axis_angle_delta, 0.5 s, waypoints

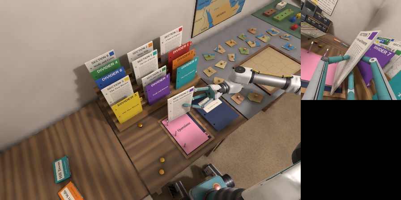R 481 2 882, 6 100 -1, 100 -6 4, 0, tips 0 -9 198, 3 4 199, -4 3 199. Base. Camera 125 276 1607, 52 -15 -84, -41 -91 -9

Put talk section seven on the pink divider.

position: -2.1 -0.3 0.2; rotation: -0.16 0.99 -0.03 26.1; gripper: 4.3; thumb: 0.0 2.6 -1.2; index: -3.1 -2.0 -1.9; middle: 3.3 -2.0 -2.0
base: 0.0 0.0 0.0
